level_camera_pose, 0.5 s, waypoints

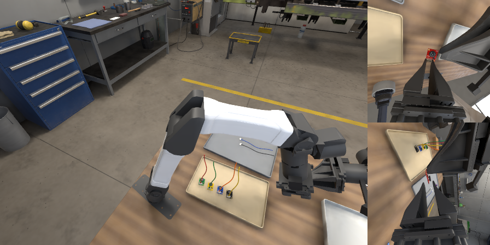R 386 506 259, -85 41 34, -34 -91 24, 19. L 345 505 251, 32 91 -26, 84 -40 -35, 12. Camera 649, 0 70 72, 100 0 0
R596626315415541534466409524019 L586626313532591474584460465012

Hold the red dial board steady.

R591629316415540534467409523019 L586626313532591474585460465009
